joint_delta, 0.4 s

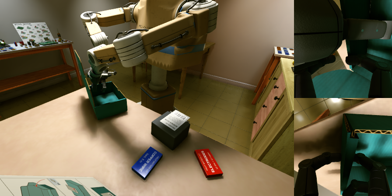R joints 84 14 -112 107 -64 -28 90, 356 -112 25, 25 9 -96, -2 100 9, 5, tips 0 -9 126, 0 12 129. L joints 75 2 -101 78 -32 -7 64, 399 -127 82, 13 -68 -73, 12 74 -67, 19, tips 0 13 122, 0 -22 130. Torso joints 548. Base. Camera 485 678 465, -43 -72 -54, -87 50 2

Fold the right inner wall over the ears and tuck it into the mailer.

R491497495488508498491495t500516492i500473481 L484498491484513504484532t500532516i500500500 T499 B500500500
